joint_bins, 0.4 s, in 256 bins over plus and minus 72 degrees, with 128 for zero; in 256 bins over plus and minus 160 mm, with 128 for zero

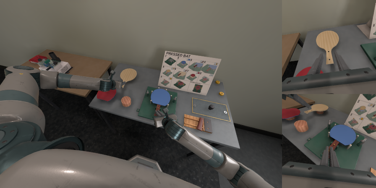R joints 22 26 -67 125 -2 -72 -133, 497 11 894, 64 37 -67, 50 -87 0, 5. L joints 66 60 -102 108 7 -47 -88, 677 369 923, 76 0 -65, 0 -100 1, 49. Torso joints 841. Base. Camera 126 23 1564, 59 18 -79, 29 -96 0

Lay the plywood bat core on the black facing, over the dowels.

127 128 127 125 128 131 129 0 126 120 128 112 128 136 128 98 128 128 128 128
